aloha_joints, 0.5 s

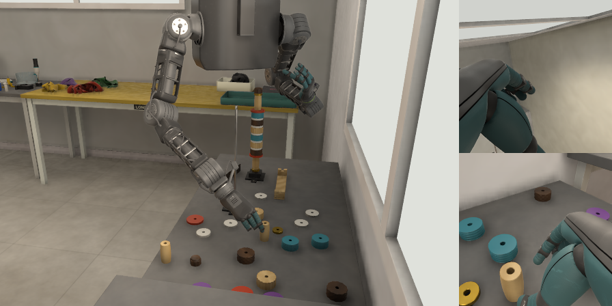R joints 16 19 -29 69 57 -36 2, 553 -116 63, -9 52 -85, 99 15 -1, 28, tips 15 17 124, 15 77 125, 6 44 74, -10 40 66. L joints -52 5 6 134 149 -71 -20, 207 154 492, -18 -76 63, -96 -2 -29, 96, tips 15 12 123, 21 -106 124, 4 -106 125, -13 -107 122. Torso joints 498. Base. Camera 1545 -536 695, -89 30 -34, 31 95 1
[-0.915, 0.089, 0.104, 2.335, 2.595, -1.245, -0.352, 1.00, 0.015, 0.012, 0.123, 0.021, -0.106, 0.124, 0.004, -0.106, 0.125, -0.013, -0.107, 0.122, 0.271, 0.335, -0.511, 1.205, 0.987, -0.622, 0.033, 0.30, 0.015, 0.017, 0.124, 0.015, 0.077, 0.125, 0.006, 0.044, 0.074, -0.010, 0.040, 0.066, 0.498, 0.000, 0.000, 0.000]

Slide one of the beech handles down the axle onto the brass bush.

[-0.915, 0.089, 0.104, 2.335, 2.595, -1.246, -0.352, 1.00, 0.015, 0.012, 0.123, 0.021, -0.106, 0.124, 0.004, -0.106, 0.125, -0.013, -0.107, 0.122, 0.271, 0.318, -0.513, 1.172, 0.980, -0.593, 0.025, 0.30, 0.015, 0.016, 0.124, 0.015, 0.077, 0.125, 0.006, 0.044, 0.075, -0.010, 0.040, 0.067, 0.498, 0.000, 0.000, 0.001]
